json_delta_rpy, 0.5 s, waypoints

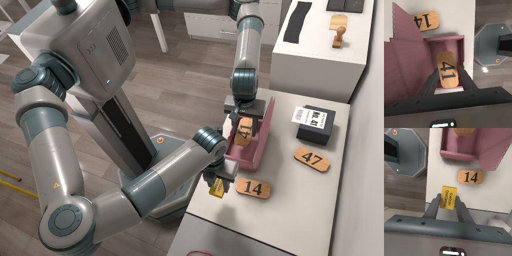R 573 -219 128, 0 0 -100, 100 0 0, 44. L 586 23 107, 0 0 -100, -100 -7 0, 57. Base. Camera 754 -502 930, -36 47 -81, 90 39 -17

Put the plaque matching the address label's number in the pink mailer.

{"right": {"position": {"x": -0.2, "y": 1.3, "z": 0.4}, "grip": 0.33}, "left": {"position": {"x": -1.1, "y": -6.0, "z": -35.8}, "rotation": {"roll": 0.1, "pitch": 0.2, "yaw": -4.3}, "grip": 0.40}, "base": {"forward": 0.0, "left": 0.1, "turn_left": 0.0}}
